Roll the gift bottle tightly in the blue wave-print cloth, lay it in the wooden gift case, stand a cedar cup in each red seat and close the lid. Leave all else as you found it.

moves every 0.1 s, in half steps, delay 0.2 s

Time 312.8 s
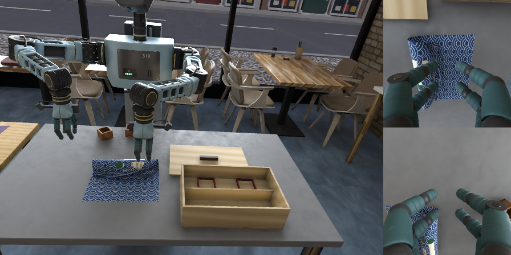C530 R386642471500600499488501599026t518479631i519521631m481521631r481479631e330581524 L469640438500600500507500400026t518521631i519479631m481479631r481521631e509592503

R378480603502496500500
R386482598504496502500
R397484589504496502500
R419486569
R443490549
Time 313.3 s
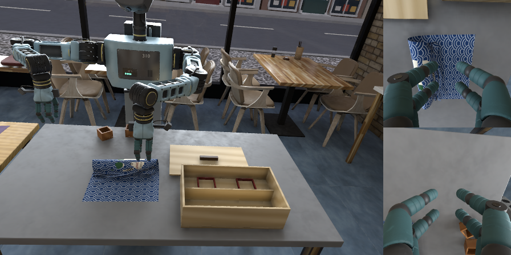C530 R362639489501600499486501599026t518479631i519521631m481521631r481479631e318589549 L469640438500600500507500400026t518521631i519479631m481479631r481521631e509592503

R469494529
hold
hold
hold
hold
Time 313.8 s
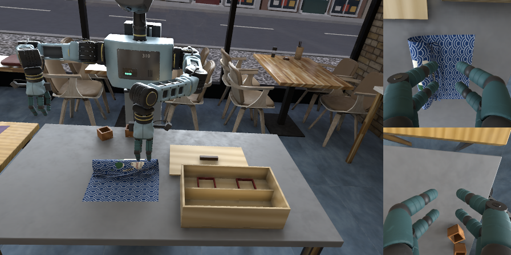C530 R353637497500600500485500599026t518479631i519521631m481521631r481479631e316595563 L469640438500600500507500400026t518521631i519479631m481479631r481521631e509592503

hold
hold
L504498502
R504498502
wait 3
B500500499
B499502494
B498505483
R502498502 L504498504 B497508470
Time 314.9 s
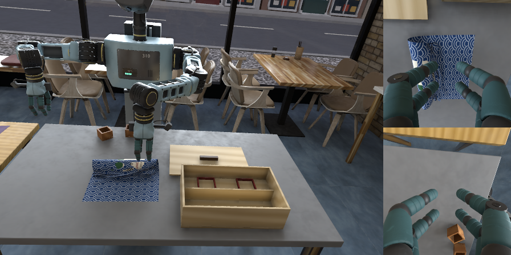C530 R353637497500600500485500599026t518479631i519521631m481521631r481479631e316594563 L469640438500600500507500400026t518521631i519479631m481479631r481521631e509592503

B495511457
B494514447
B493517437
B493519430
B492521424
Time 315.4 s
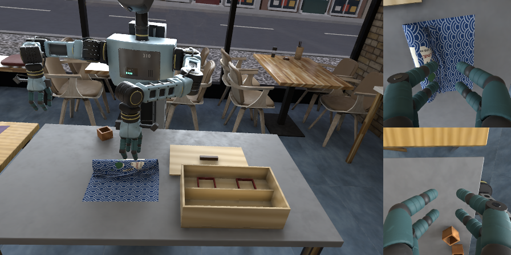C530 R347637510500600500497500600026t518479631i519521631m481521631r481479631e319594580 L456640438500600500495500400026t518521631i519479631m481479631r481521631e504592498

B492522421
B492522420
B493521421
B493520424
B493519429
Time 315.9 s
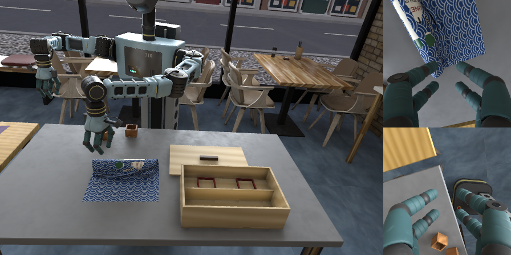C530 R341637543500600500524500597026t518479631i519521631m481521631r481479631e333594618 L426640444500600500468500405026t518521631i519479631m481479631r481521631e488592489

B493517437
B494515446
B495512457
B497509468
B498505481
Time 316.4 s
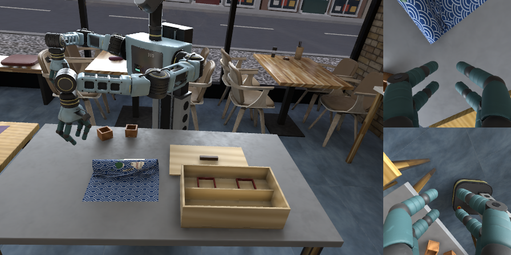C530 R344637573500600500547500588026t518479631i519521631m481521631r481479631e353594647 L402640456500600500446500416026t518521631i519479631m481479631r481521631e473592484

hold
hold
hold
hold
L512500501496496500500
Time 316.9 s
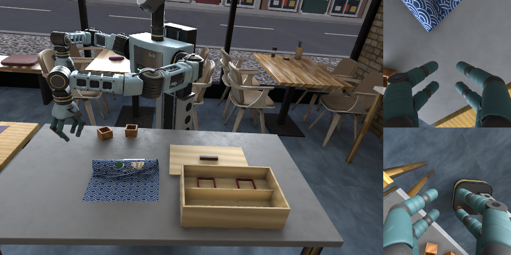C530 R345637580500600500552500585026t518479631i519521631m481521631r481479631e360594654 L396640460500600500440500420026t518521631i519479631m481479631r481521631e469592484

L524502502490492499500
L544508504480486500500
L562512506472480501500
L586516508462472502500
L602520510453464504500
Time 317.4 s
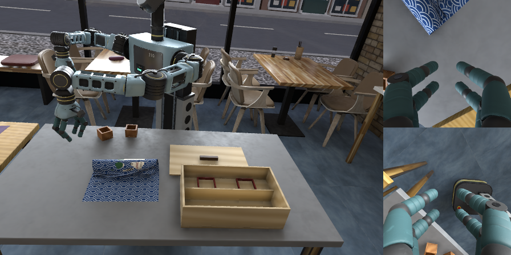C530 R345637580500600500552500585026t518479631i519521631m481521631r481479631e360594654 L399640460501600494444496418026t518521631i519479631m481479631r481521631e473593481

L614524511447460507500
L615526511445460511500
L617526511445462513500
L617526511444462515500
L618526509444464519500
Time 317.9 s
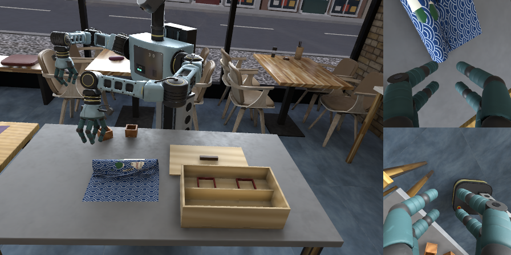C530 R345637580500600500552500585026t518479631i519521631m481521631r481479631e360594654 L419645461502592461466464413026t518521631i519479631m481479631r481521631e494595473

L614526509444466521500e558504497
L602524510450472521500e544488498
L586520508456478518500e524478498
L564514506469484513500e510478499
L546510502477488510500e500484500
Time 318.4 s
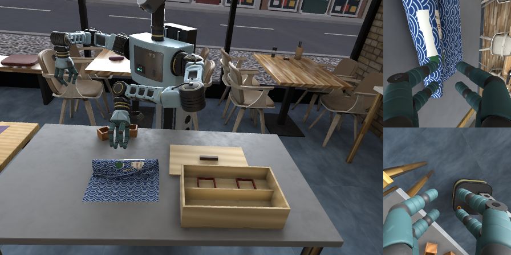C530 R345637580500600500552500585026t518479631i519521631m481521631r481479631e360594654 L442650462504570429494429430026t518521631i519479631m481479631r481521631e509596472

hold
hold
hold
L504500500
hold
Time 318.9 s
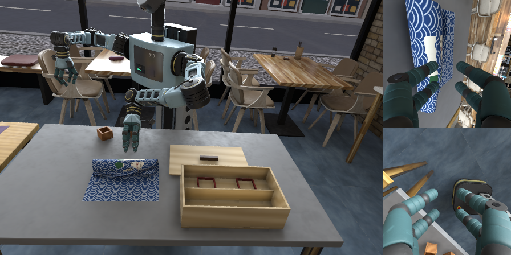C530 R345637580500600500552500585026t518479631i519521631m481521631r481479631e360594654 L451652463505558419504418442026t518521631i519479631m481479631r481521631e511593472

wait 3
L502500498
hold
hold
L502500500
hold
hold
L500520496500492500500e478500500
L499536490500484500500e462502500
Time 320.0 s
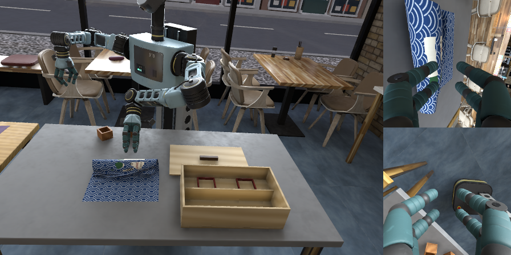C530 R345637580500600500552500585026t518479631i519521631m481521631r481479631e360594654 L451652462505558419504418442026t518521631i519479631m481479631r481521631e511593472

L501536472500482500500
L504524454500486500500
L510506441
L514494433
L515492427i500498501
